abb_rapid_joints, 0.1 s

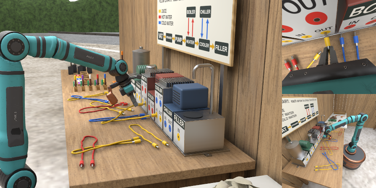R joints -20 -1 112 -13 47 -149, 686 186 58, 41 -3 -91, -7 -100 0, 8. Base. Camera 173 -1426 536, 31 92 -24, 95 -32 -1
MoveAbsJ [-19.8,-1.0,111.6,-12.8,47.4,-149.5], vmax, fine, tool0;
g_MoveTo 7.7;
Set_base [0.0,0.0,0.0];

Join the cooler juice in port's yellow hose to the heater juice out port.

MoveAbsJ [-19.5,-0.5,111.2,-12.7,46.9,-149.7], vmax, fine, tool0;
g_MoveTo 0.0;
Set_base [-0.2,0.0,0.0];
